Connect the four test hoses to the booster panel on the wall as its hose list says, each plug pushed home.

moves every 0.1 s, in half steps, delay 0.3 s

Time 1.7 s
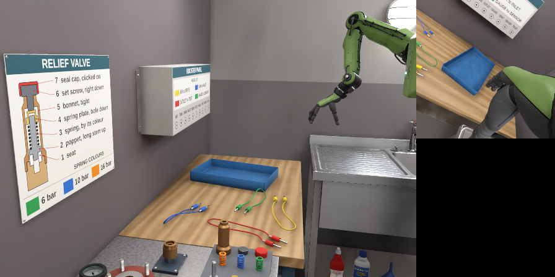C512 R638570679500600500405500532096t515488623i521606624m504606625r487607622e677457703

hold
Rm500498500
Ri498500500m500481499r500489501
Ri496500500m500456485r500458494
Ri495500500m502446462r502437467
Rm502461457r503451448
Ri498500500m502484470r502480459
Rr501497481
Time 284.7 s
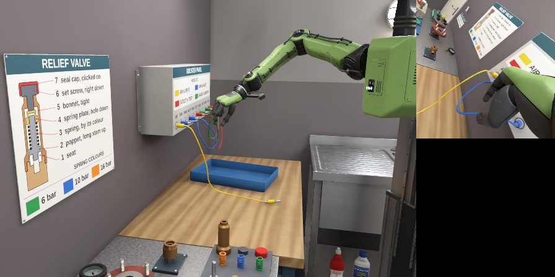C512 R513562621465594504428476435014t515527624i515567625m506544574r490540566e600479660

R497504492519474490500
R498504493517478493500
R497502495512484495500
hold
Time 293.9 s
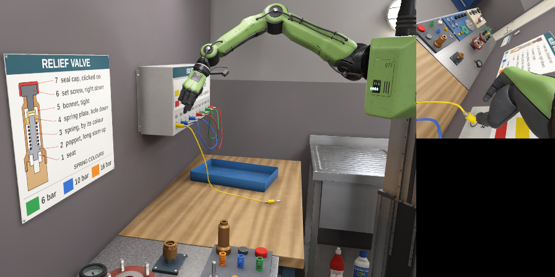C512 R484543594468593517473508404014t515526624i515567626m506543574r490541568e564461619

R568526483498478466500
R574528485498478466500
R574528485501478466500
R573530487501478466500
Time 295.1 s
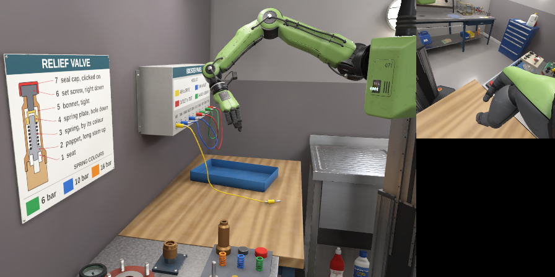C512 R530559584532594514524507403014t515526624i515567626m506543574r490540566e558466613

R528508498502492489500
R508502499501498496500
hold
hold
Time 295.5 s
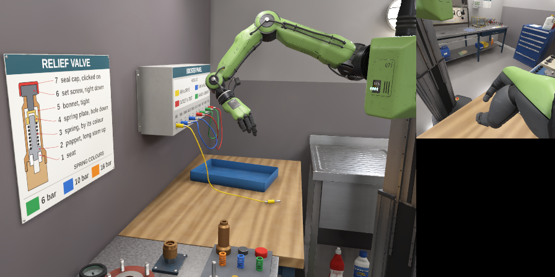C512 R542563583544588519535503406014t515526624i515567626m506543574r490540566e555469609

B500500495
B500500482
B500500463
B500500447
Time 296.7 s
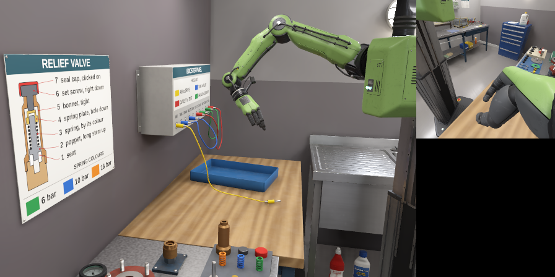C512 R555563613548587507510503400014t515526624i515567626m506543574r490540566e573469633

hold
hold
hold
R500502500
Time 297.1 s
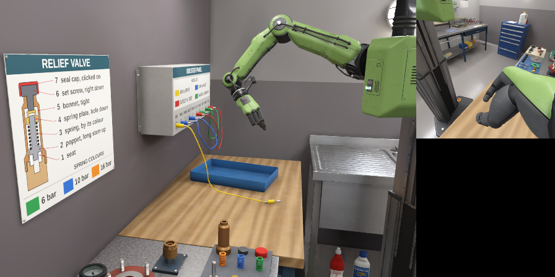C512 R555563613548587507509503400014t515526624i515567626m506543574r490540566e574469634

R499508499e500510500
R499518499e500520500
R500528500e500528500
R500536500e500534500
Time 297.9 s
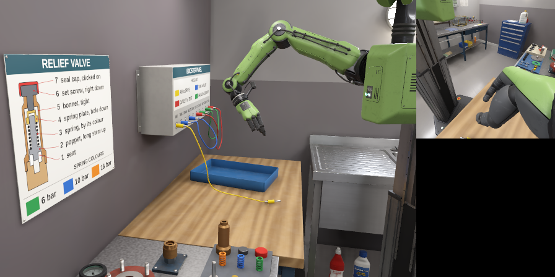C512 R555570613548587507510503401014t515526624i515567626m506543574r490540566e574474634

R499550499e499548499
R499550499e500548500
R499548499e500546500
R499546499e500546500
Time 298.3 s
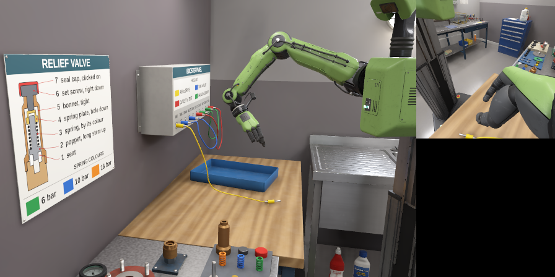C512 R555581613548587508510504401014t515526624i515567626m506543574r490540566e574485634

R499546499e500546500
R499548499e500546500
R499548499e500546500
R499548499e500546500
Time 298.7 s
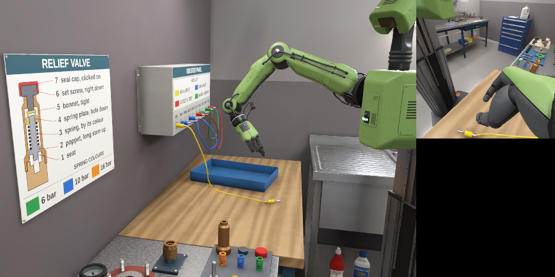C512 R555591613548587508510504401014t515526624i515567626m506543574r490540566e574495634

R499548499e500546500
R499546499e500546500
R499548499e500548500
R499548499e500546500
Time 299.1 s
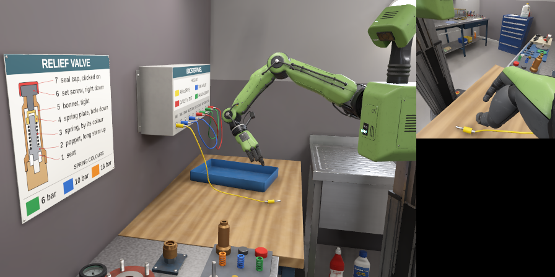C512 R555601613548587508510504401014t515526624i515567626m506543574r490540566e574505634

R501550499e500548500
R501548499e500548500
R499546499e500546500
R499546499e500546500
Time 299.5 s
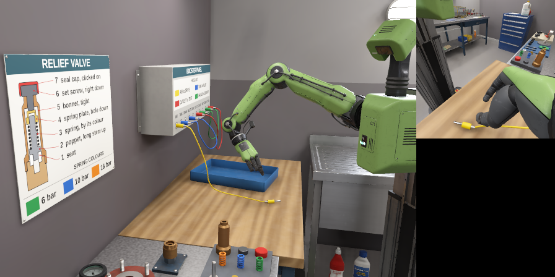C512 R555611613548587508510504401014t515526624i515567626m506543574r490540566e574515634

R499548499e500546500
R500548500e500546500
R500544500e501546501
R499536499e503540503
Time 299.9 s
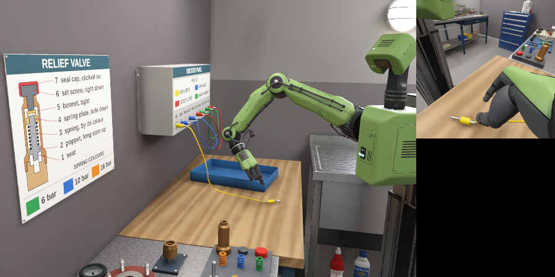C512 R555621613548587508510503401014t515526624i515567626m506543574r490540566e574525634

R499526499e503530500
R501516499e500518500
hold
hold
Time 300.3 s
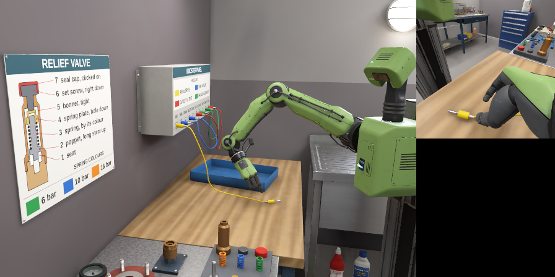C512 R555629613548587507509503400014t515526624i515567626m506543574r490540566e574534634

hold
hold
R517518505494500498500
R530534508490500496500
R526528507
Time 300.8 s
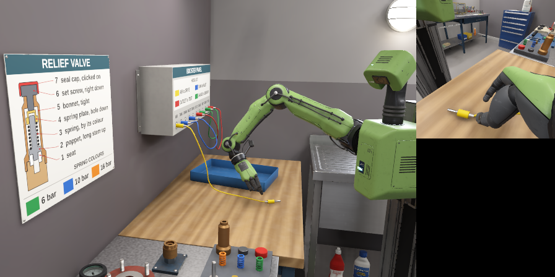C512 R555630613548587507509503400014t515526624i515567626m506543574r490540566e574536634

R510512504497500500500
hold
hold
R501506501499496501500
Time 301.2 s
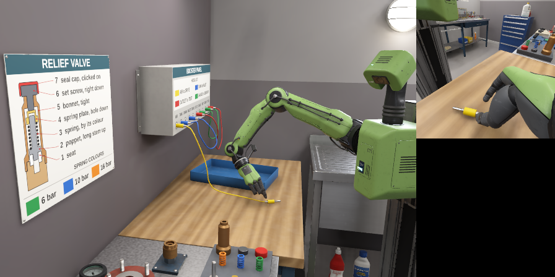C512 R560635614550587503509498400014t515526624i515567626m506543574r490540566e575540637

R504516501499492501500
R508526499500490500500
R510530498503492500500
R508528499
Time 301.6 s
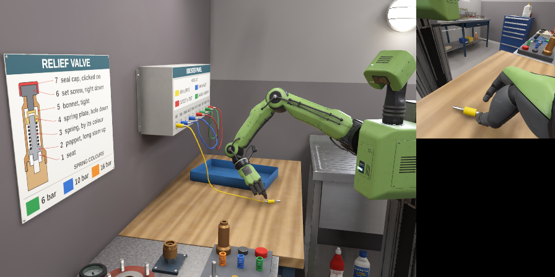C512 R560636614549587503511497401014t515526624i515567626m506543574r490540566e575540637

R506522500503500500500
R503514500
R500504500501500501500
hold
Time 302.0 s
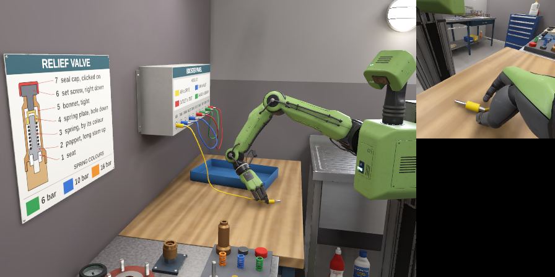C512 R562641614549587507516499401014t515526624i515567626m506543574r490540566e572543635

hold
hold
hold
Ri500499499
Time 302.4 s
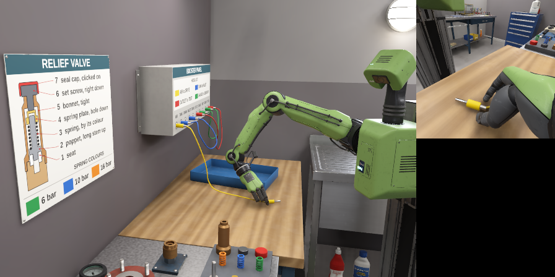C512 R562643614548587508516500401014t515526624i515567626m506543574r490540566e572543634

Rt500505500i501493500
Ri500494500
R500502500t500505500i500495500
Rt499505500i500494500
Ri501494500
Rt499505500i501494500
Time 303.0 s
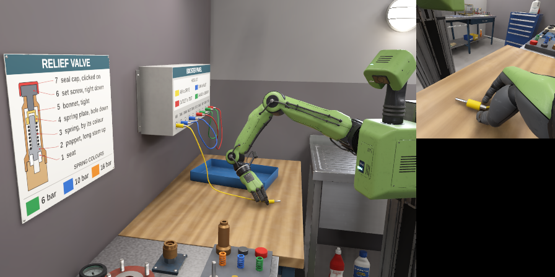C512 R562643614548587508516500401008t515530624i516563626m506543574r490540566e572543634

Rt499506500i501493500
Rt499506500i500496500
R501502499t500506498i501494498
Rt500513496i502487496m500500498r500501498
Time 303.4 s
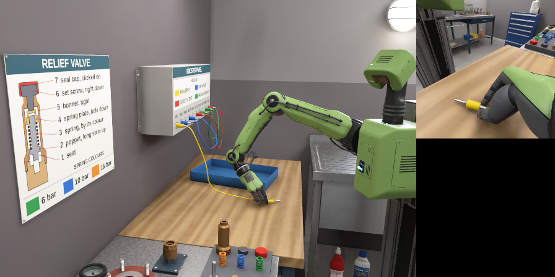C512 R562643614548587508516500401001t516533625i516556626m506543574r490540566e572543634

Rt500519493i503482493m500500497r500500497
Ri503481493m500500497r500500497
Rm500500497r500500497
Rm500500497r500500497
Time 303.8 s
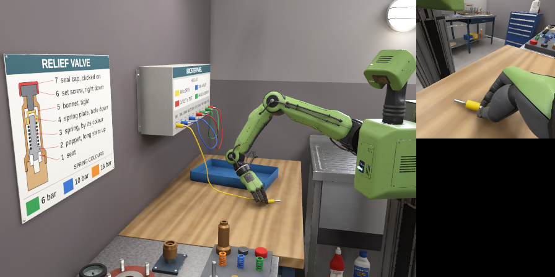C512 R562643614548587508516500401000t516535625i516554626m506544574r490540566e572543634

Rm500500497r500500497
Rt502515495i497488495m500500497r500500497
Rt502511497i496493497m500500497
Rr500501499
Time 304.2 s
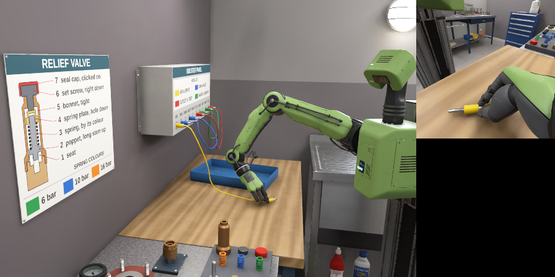C512 R562642614548587508516500401000t515536625i522551626m506544570r490540562e572543634

Rm500501500
hold
hold
Rm500500501r500500501
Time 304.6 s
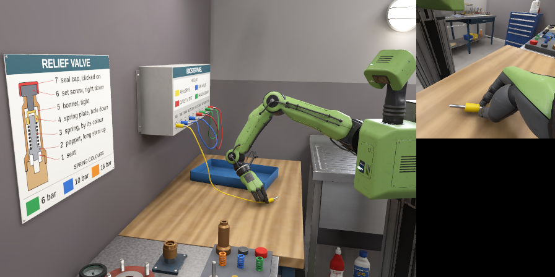C512 R562642614548587508515500401000t514536625i518553626m506544566r490541559e572543634

hold
hold
hold
hold
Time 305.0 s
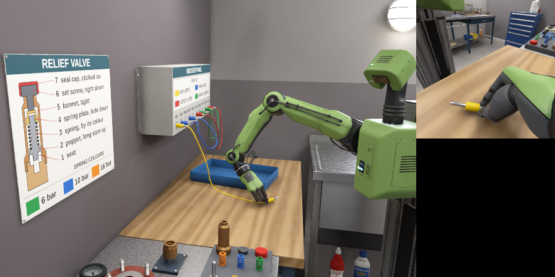C512 R562642614548587508516500401000t514536625i518553626m506545567r490541559e572543634

hold
hold
R501474501491500498500
R499444504481498497500
